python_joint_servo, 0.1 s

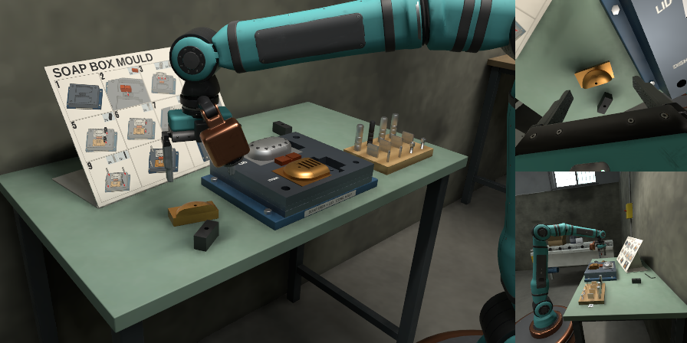R joints -34 6 97 -1 77 -118, 604 366 922, 0 -1 -100, -47 -88 1, 109. Camera -72 929 1332, 62 -66 -42, -72 -69 3
arm.servo_j([-0.595, 0.105, 1.690, -0.009, 1.345, -2.056])
arm.gripper.move(0.109)

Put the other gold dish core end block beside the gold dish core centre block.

arm.servo_j([-0.605, 0.134, 1.711, 0.000, 1.291, -2.145])
